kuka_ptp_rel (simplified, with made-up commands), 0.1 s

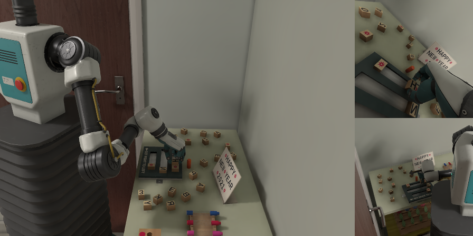R joints -33 28 126 -14 -87 79, 229 -410 866, -8 -4 -100, 45 -89 0, 11, tips 15 29 124, 15 66 125, 6 45 63, -10 43 56, -22 42 51. Torso joints 426. Base. Camera -671 -852 1583, 80 39 -46, 45 -89 2

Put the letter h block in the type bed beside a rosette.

PTP_REL {A1 -0.05, A2 -0.12, A3 -0.23, A4 -0.11, A5 0.28, A6 0.02}
GRIP(0.0)
